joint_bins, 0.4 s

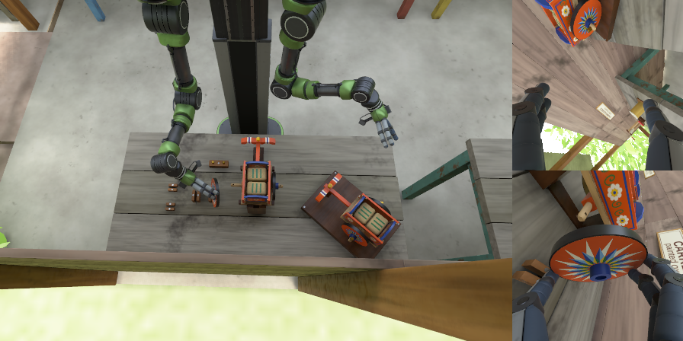R joints 6 4 103 26 -104 -56, 549 -107 128, 41 80 -43, 36 30 89, 108, tips 0 -64 147, 12 70 146, -12 52 149. L joints 67 -11 132 1 -72 -66, 342 613 240, 84 44 -31, -53 53 -66, 126, tips 0 75 146, 12 -74 146, -12 -74 146. Torso joints 670. Base. Camera 882 108 1302, -35 -3 -94, -3 100 -2

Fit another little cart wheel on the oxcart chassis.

121 107 120 164 149 163 189 128 128 128 128 127 128 128 129 128 128 128 128 128 128 128 255 128 128 128 128 128 128 128 128 128 128 128 128 128
